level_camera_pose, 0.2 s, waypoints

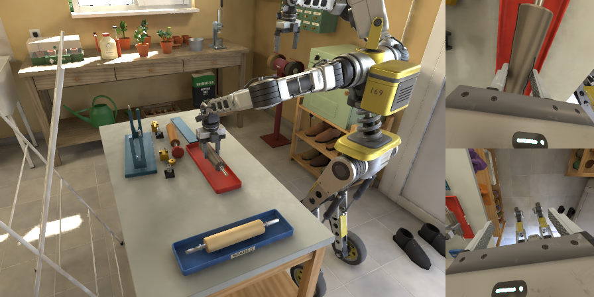R 300 308 1454, 0 100 0, 81 0 59, 110. L -47 653 1053, 0 100 0, 91 0 41, 44. Base. Camera 720, 0 51 86, 100 0 0
R575577613500600500581500559110 L488663513500600500591500541044 B500500500

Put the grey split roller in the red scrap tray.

L488663513500600500591500541034
